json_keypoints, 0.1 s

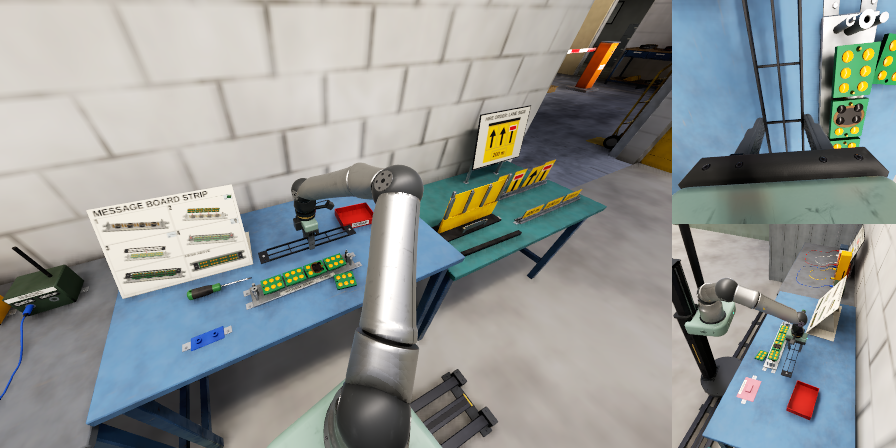R 580 -196 70, -1 0 -100, -98 20 1, 55. Base. Camera 1 100 713, 61 -44 -66, -59 -81 0
{"arm": {"points": [581.3, -196.3, 189.5, 617.0, -203.3, 69.2, 543.4, -188.6, 69.9]}, "base": [0.0, 0.0, 0.000]}

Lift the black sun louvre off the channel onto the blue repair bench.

{"arm": {"points": [585.8, -200.8, 161.5, 617.1, -207.2, 41.4, 553.3, -194.4, 41.7]}, "base": [0.1, 0.1, 0.000]}
